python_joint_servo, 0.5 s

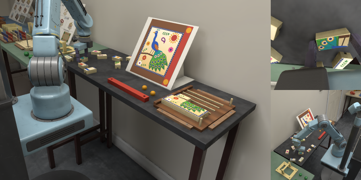R joints -58 32 -22 111 5 46 82, 413 310 22, 0 -1 -100, -93 -38 0, 64. Torso joints 424. Base. Camera -249 -792 443, 63 64 -45, 73 -68 4
arm.servo_j([-1.004, 0.564, -0.376, 1.938, 0.083, 0.810, 1.427])
arm.gripper.move(0.064)
torso.move(0.424)
base.move(0.000, 0.000, 0.000)

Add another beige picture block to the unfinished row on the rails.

arm.servo_j([-1.004, 0.564, -0.375, 1.938, 0.082, 0.812, 1.427])
arm.gripper.move(0.045)
